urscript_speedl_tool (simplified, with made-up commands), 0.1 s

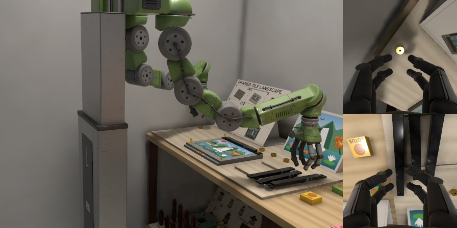R 507 494 1380, 0 100 -1, -42 1 91, 30, tips 18 -23 146, 18 22 146, -18 23 147, -18 -23 146. L 171 486 2117, 0 100 0, 91 0 -42, 33, tips 18 25 147, 18 -24 147, -18 -25 147, -18 25 147. Base. Camera 581, 1 22 97, 100 -3 0

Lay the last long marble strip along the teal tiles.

right: speedl(in_tool([0.003, -0.009, 0.089, -0.08, -0.03, 0.00]), a=5)
right: rq_move(194)
right: set_thumb([0.000, 0.000, 0.000])
right: set_index([0.000, 0.000, 0.000])
right: set_middle([0.000, 0.000, 0.000])
right: set_ring([0.000, 0.000, 0.000])
left: speedl(in_tool([0.000, 0.000, 0.000, 0.00, 0.00, 0.00]), a=5)
left: rq_move(189)
left: set_thumb([0.000, 0.000, 0.000])
left: set_index([0.000, 0.000, 0.000])
left: set_middle([0.000, 0.000, 0.000])
left: set_ring([0.000, 0.000, 0.000])
set_base([0.000, 0.000, 0.00])
